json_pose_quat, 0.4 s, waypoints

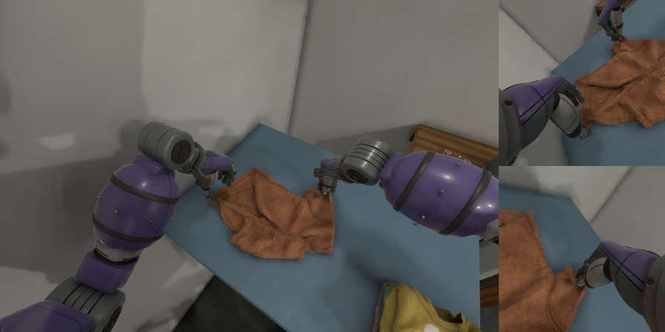R 542 -144 41, -10 -1 -99, 99 8 -11, 0, tips 14 42 125, 22 50 126, 4 49 126, -12 47 122. L 471 134 88, -9 5 -99, -87 48 10, 52, tips 15 -13 124, 21 -81 125, 4 -81 125, -13 -81 122. Base. Head 8 48. Camera 152 11 544, 66 9 -74, 14 -99 0
{"right": {"position": [0.542, -0.144, 0.041], "rotation": [0.036, -0.676, -0.735, 0.038], "gripper": 0.000, "thumb": [0.014, 0.042, 0.125], "index": [0.022, 0.050, 0.126], "middle": [0.004, 0.049, 0.126], "ring": [-0.012, 0.047, 0.122]}, "left": {"position": [0.471, 0.134, 0.088], "rotation": [0.025, 0.508, -0.859, -0.046], "gripper": 0.052, "thumb": [0.015, -0.013, 0.124], "index": [0.021, -0.081, 0.125], "middle": [0.004, -0.081, 0.125], "ring": [-0.013, -0.081, 0.122]}, "base": [0.000, 0.000, 0.000], "head": [0.139, 0.836]}

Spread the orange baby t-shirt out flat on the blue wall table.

{"right": {"position": [0.540, -0.149, 0.055], "rotation": [0.034, -0.677, -0.734, 0.038], "thumb": [0.022, 0.088, 0.098], "index": [0.017, 0.023, 0.111], "middle": [0.005, 0.033, 0.117]}, "left": {"position": [0.471, 0.135, 0.087], "rotation": [0.022, 0.512, -0.857, -0.048], "gripper": 0.053}, "head": [0.142, 0.835]}
